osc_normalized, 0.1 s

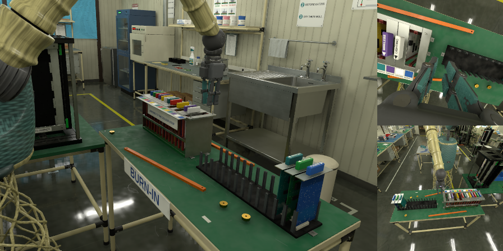R 763 -308 268, 0 0 -100, -17 -98 0, 22. Base. Camera -84 -1080 538, 65 69 -32, 73 -68 4

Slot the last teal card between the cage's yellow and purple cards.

[-0.038, -0.184, 0.000, 0.000, 0.000, 0.000, 0.62, 0.000, 0.000, 0.000]
